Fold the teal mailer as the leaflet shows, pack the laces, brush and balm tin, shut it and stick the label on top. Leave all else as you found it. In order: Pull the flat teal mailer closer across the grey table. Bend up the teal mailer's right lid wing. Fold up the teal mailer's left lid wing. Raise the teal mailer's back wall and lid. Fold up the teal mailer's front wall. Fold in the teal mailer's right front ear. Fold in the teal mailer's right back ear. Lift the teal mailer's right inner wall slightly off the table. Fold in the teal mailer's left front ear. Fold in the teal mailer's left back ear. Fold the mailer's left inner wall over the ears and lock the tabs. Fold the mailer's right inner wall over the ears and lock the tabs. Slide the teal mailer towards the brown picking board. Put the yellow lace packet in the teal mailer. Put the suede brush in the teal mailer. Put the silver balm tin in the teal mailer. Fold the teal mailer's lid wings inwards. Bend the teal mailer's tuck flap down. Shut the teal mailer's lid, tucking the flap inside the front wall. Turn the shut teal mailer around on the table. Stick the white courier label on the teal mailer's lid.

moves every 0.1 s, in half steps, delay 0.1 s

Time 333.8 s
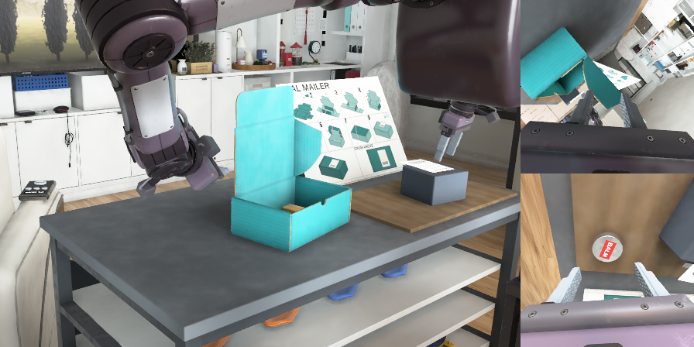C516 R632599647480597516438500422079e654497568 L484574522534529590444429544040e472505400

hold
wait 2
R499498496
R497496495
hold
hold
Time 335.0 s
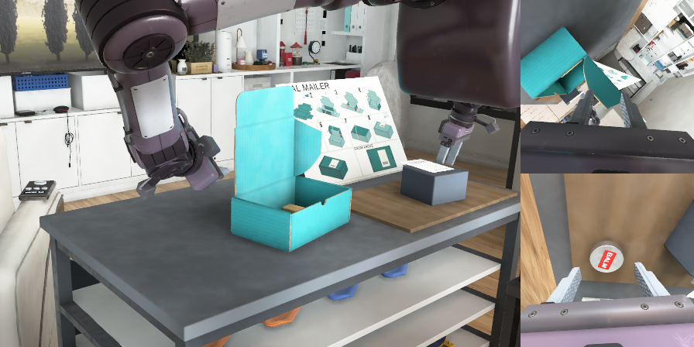C516 R633608646480597516438500422079e652501568 L484574522534529590444429544040e472505400

R501528496
R501516496
R499506496
hold
hold
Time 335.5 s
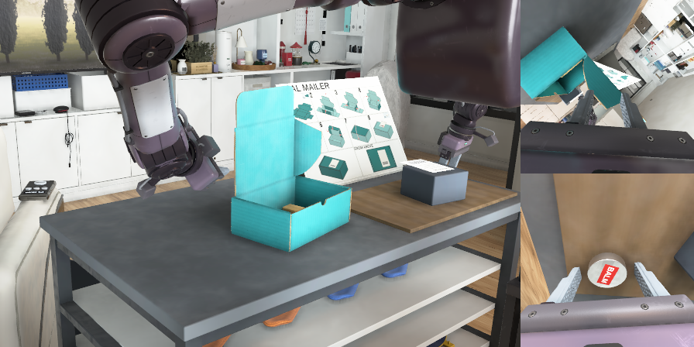C516 R633614646480597516438500422079e647507568 L484574522534529590444429544040e472505400

R500498498500500500497
hold
hold
R501496496
R501496496500500500497
hold
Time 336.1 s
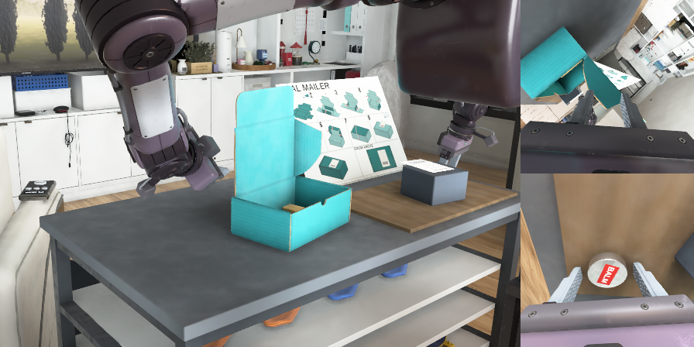C516 R633614646480597516438500422076e647507568 L484574522534529590444429544040e472505400

R499498496500500500497
hold
R499496496500500500497
hold
R502496498502500500497
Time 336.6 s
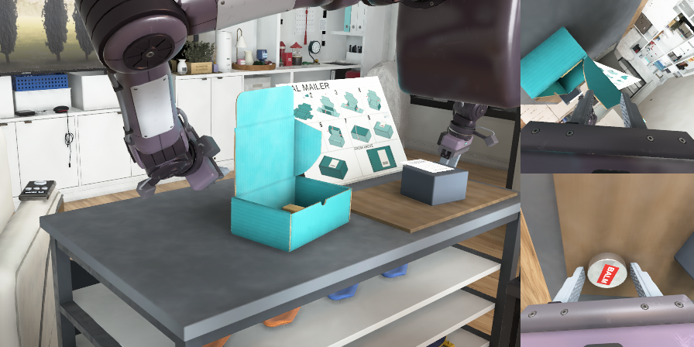C516 R633614646480597516438500422067e646507569 L484574522534529590444429544040e472505400

hold
R501498496500500500497
hold
R499498496500500500497
hold
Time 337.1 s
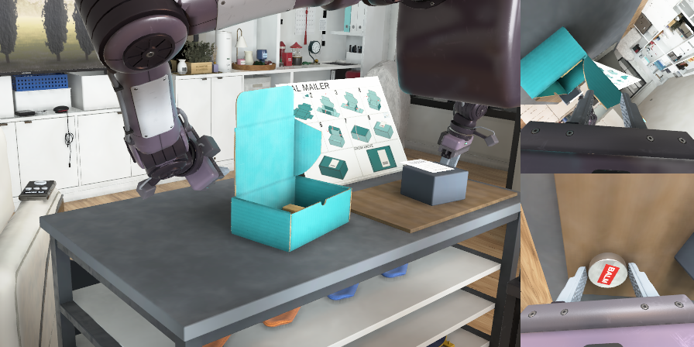C516 R633614646480597516438500422061e647507568 L484574522534529590444429544040e472505400

R499498496500500500497
hold
R501496496500500500497
hold
R500496498500500502497
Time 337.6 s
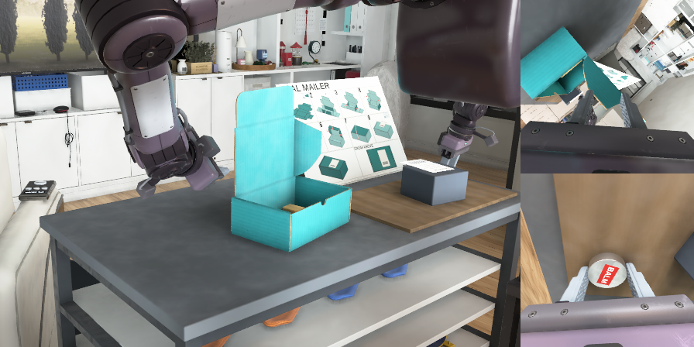C516 R633614646480597516438500422054e647507568 L484574522534529590444429544040e472505400

hold
R499496496500500500497
R499486496
R501472496
R502446498
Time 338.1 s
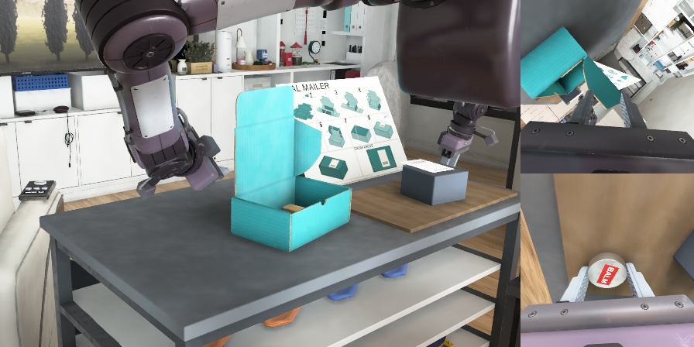C516 R633613646480597516438500422054e647506568 L484574522534529590444429544040e472505400

R501422496
R499408496
R499410496e529450494
R499444496500500500500
R499480496
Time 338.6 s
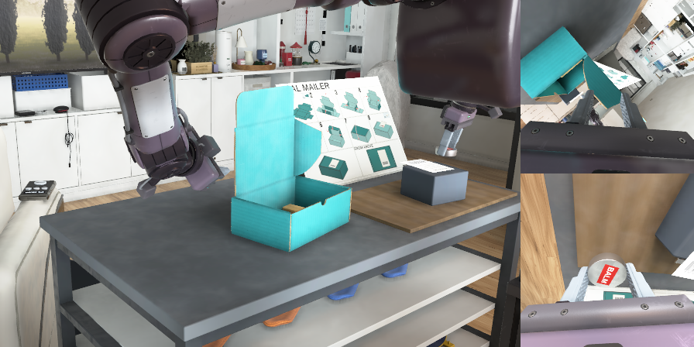C516 R633596646479597516438500422054e658494567 L484574522534529590445429544040e472505400

hold
hold
hold
hold
R470496463
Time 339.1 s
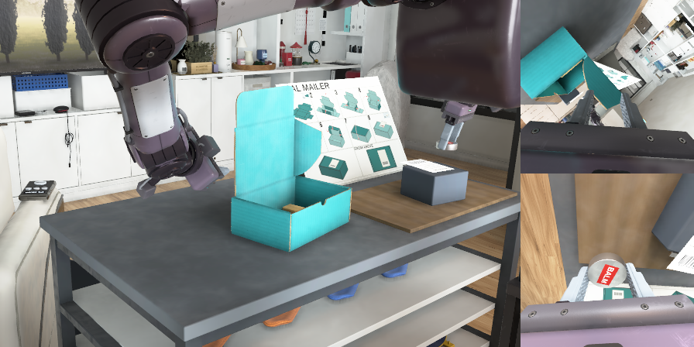C516 R633592646480597516438500422054e659493567 L484574522534529590444429544040e472505400

R439496433
R428494421
R428496421
R426498421
R426498421
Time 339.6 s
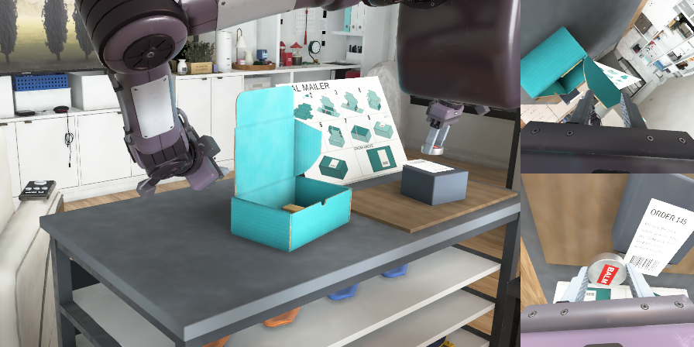C516 R616591629480597516438500422054e667491562 L484574522534529590444429544040e472505399

R429498423
R429498423
R428498421
R429496423e479502515
R429498423e473502518
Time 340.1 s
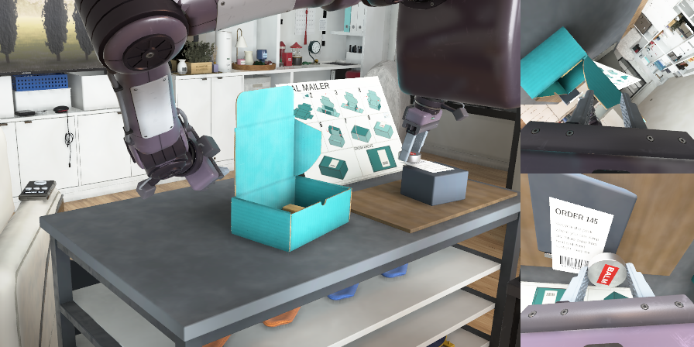C516 R598591610480597516438500422054e668491561 L484574522534529590444429544040e472505400

R429498425e466502521
R431498423e458506523
R429496423e454512524
R428498421
R429498423
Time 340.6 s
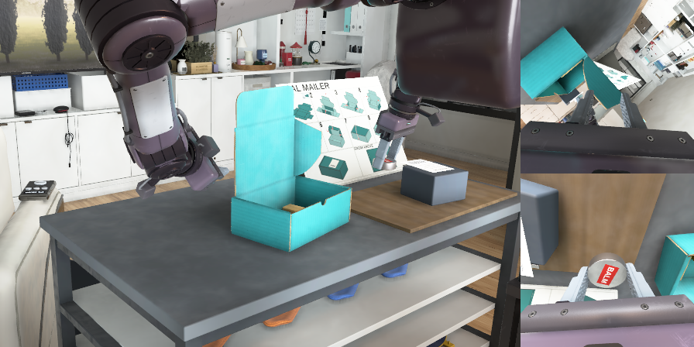C516 R578591589480597516438500422054e659493566 L484574522534529590444429544040e472505400

R429498425
R431498424
R431498423e414514520
R429498425
R424498430
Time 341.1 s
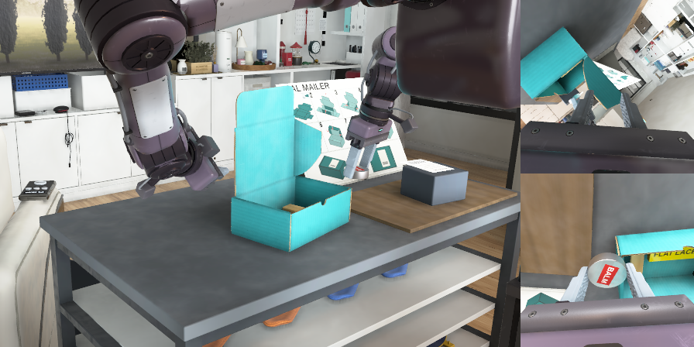C516 R556591566480597516438500422054e640497573 L484574522534529590444429544040e472505399

R419500437
R413500455e392512494
R404500473
R400502482
R402506482
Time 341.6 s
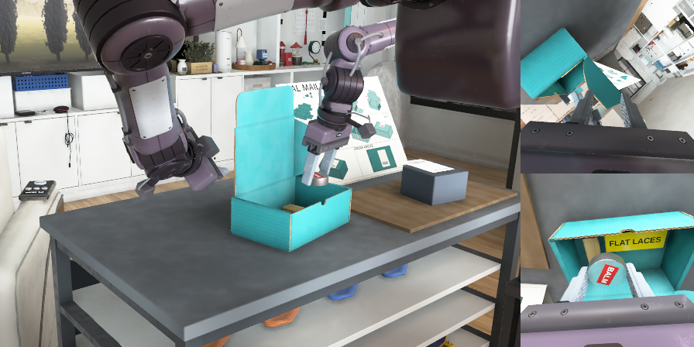C516 R534591554480597516438500422054e612502572 L484574522534529590444429544040e472505399

R414522487
R427544493
R453572500e448530466
R479588506e467536470
R497574507
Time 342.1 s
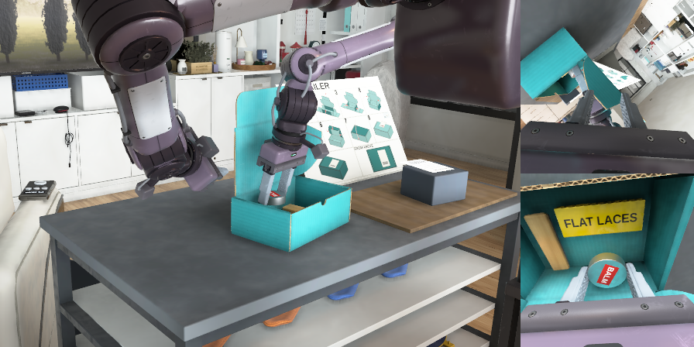C516 R511604551480597516438500422054e591508563 L484574522534529590444429544040e472505399

R505550503
R507530503
R504518501
R502508500
hold
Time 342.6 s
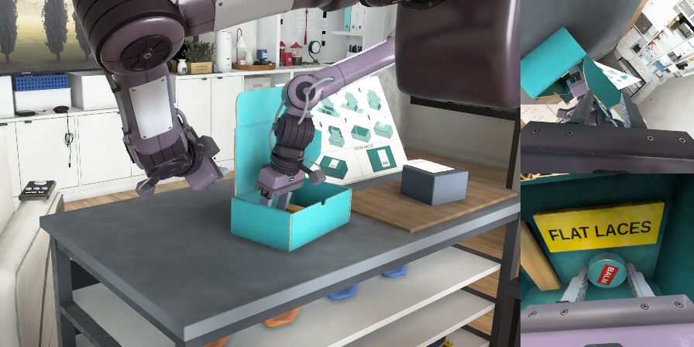C516 R510615552480597516438500422054e589514560 L484574522534529590444429544040e472505399

hold
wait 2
R504498501
R506500501
R506500501 L502498500
hold
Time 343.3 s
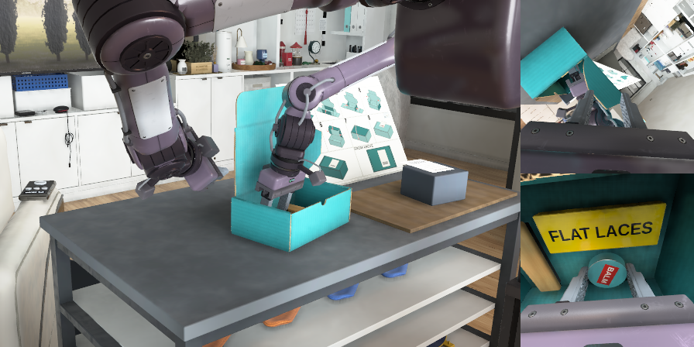C516 R511615552480597516438500422054e590514560 L484574522534529590444429544040e472505399

hold
hold
R502498500500500500513
hold
hold
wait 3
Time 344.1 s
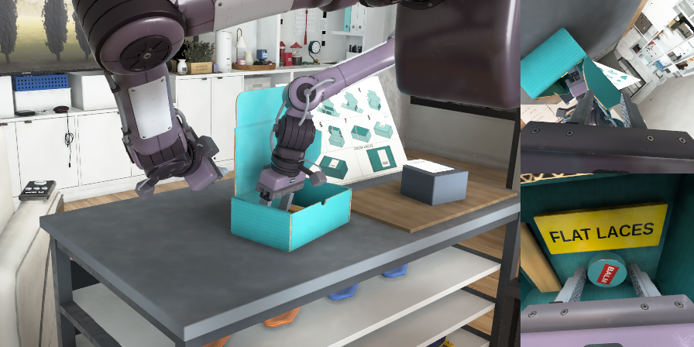C516 R511616552480597516438500422067e590514560 L484574522534529590444429544040e472505399

R504478499
R505434497e506468517
R509402494e509452525
R513392493e511452522
R513414493e507464515
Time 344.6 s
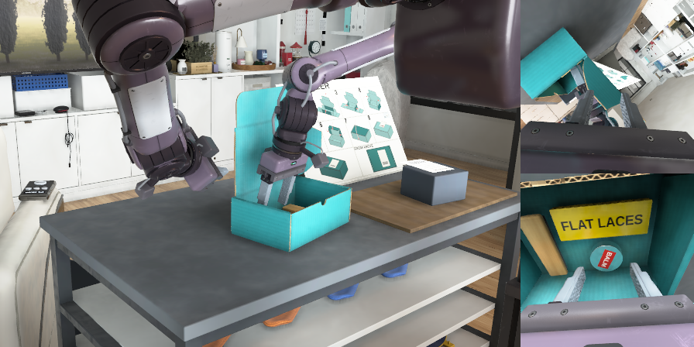C516 R512603552479597516438500422067e592508563 L484574522534529590444429544040e472505399

R509456496
hold
hold
hold
hold
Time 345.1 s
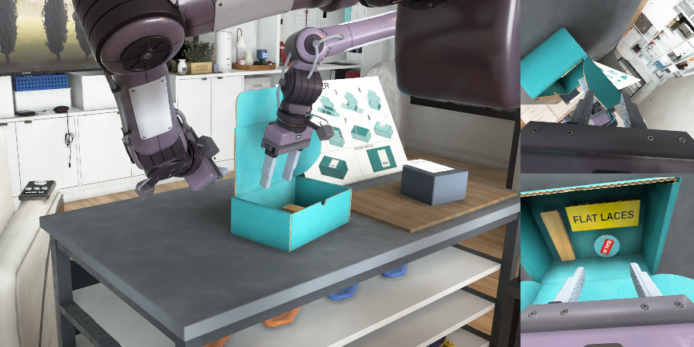C516 R513592551480597516438500422067e593503566 L484574522534529590444429544040e472505399

R535476501503498505473 L502498508500500500460
R568454502508494511500 L501496516
R581446508509494514500 L502494520
R580448510509494514500 L502496520
R570446524509492512500 L500498520
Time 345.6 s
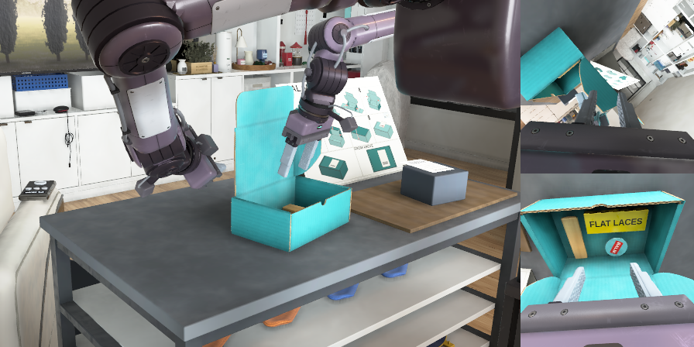C516 R522586551474595519440500420067e607500571 L483574524534528590444429544030e471506401

R557446539509492512500e597468513 L498498519
R542448557509494512500e593466505 L498498519
R531450571509494512500 L500498518
R524450577509494512500 L500496518
R523454573509494512500 L499496516
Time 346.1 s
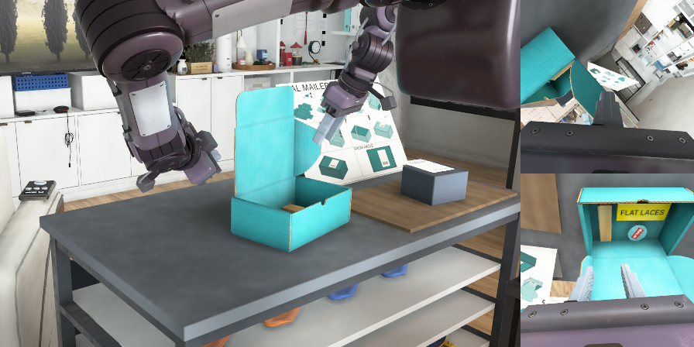C516 R538571562461588525445500416040e634492574 L483573530534529590444429544000e470508405

R515472544 L500498510
R507490513
R500498500
hold
hold
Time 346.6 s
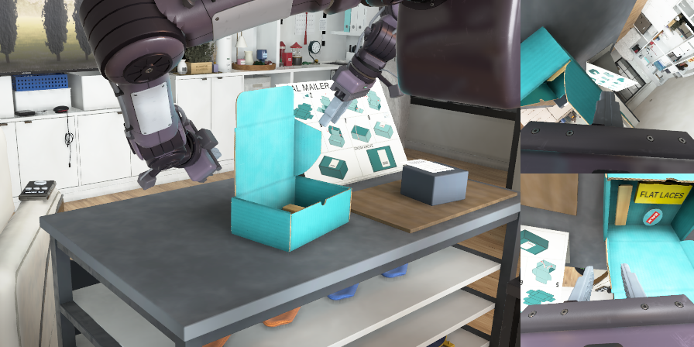C516 R541563575454584528448500415040e645490572 L482573533534529590444429544000e470509407

hold
R502500498
R501502496 L504498499
hold
hold
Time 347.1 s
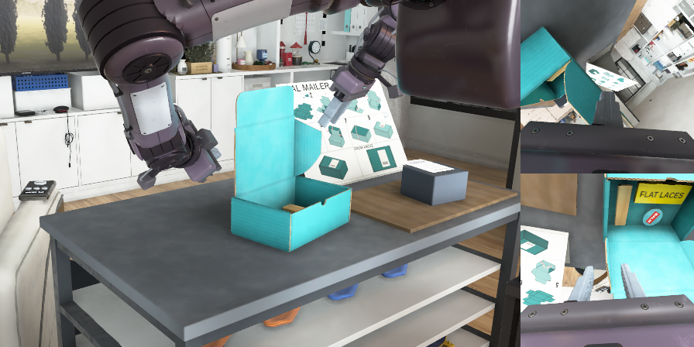C516 R541564574454584528448500415040e645490572 L482573533534529590444429544000e470509407

hold
R484528512500494500500 L522496499
R464558524498492500500 L544496503
R464562522500502500500 L560498514
R470548512500512500500 L568498525
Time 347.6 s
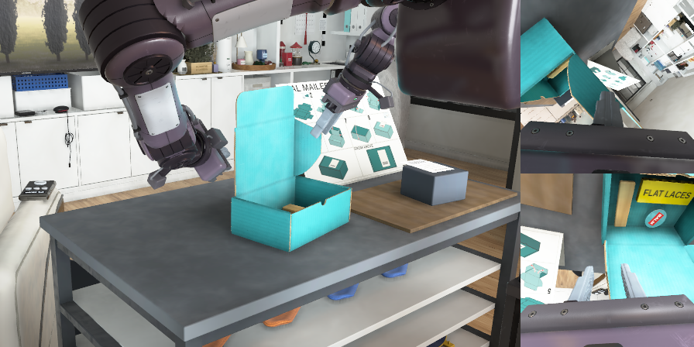C516 R536572578454585526450499413040e642493573 L488573534534529590444429544000e470509407

R484526503500510500500e468508505 L548498516e497508523
Le497500513
L504496497
hold
hold
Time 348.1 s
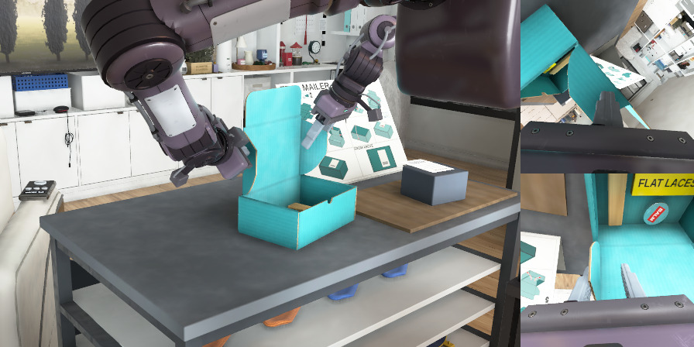C516 R533577578455585528446500416040e636496574 L496573537534529590444429544000e470511410

hold
R500500502 L500500500
L500500500
L500500500
hold
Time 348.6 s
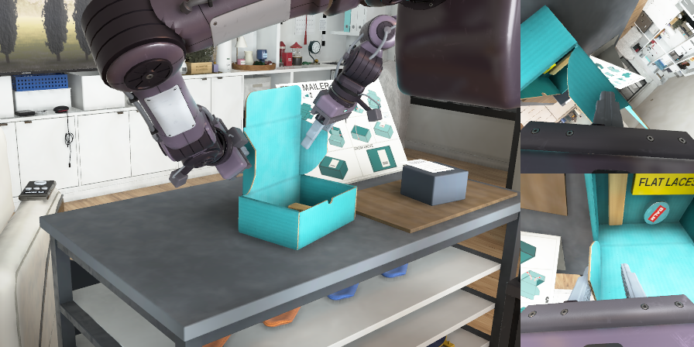C516 R533577579455585528446500416040e635496574 L496573537534529590444429544000e470511410

hold
R502498500500500500495
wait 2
R502498498
hold
R502498498500500502495
hold
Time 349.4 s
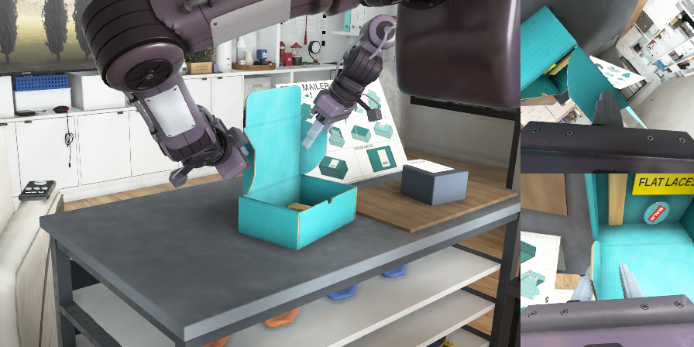C516 R533577579455585528446500416035e635496574 L496573537534529590444429544000e470511410

R502498500500500500495
hold
R502498498500500500495
hold
R502498498500500500495
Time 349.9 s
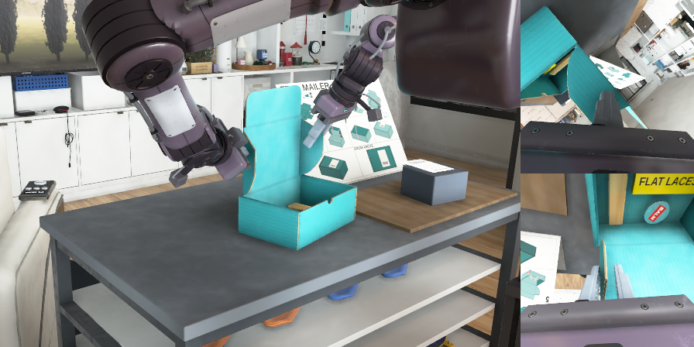C516 R533577579455585528446499416020e636496574 L496573537534529590444429544000e470511410

hold
R502498498500500500495
hold
R502500498500500500497
hold
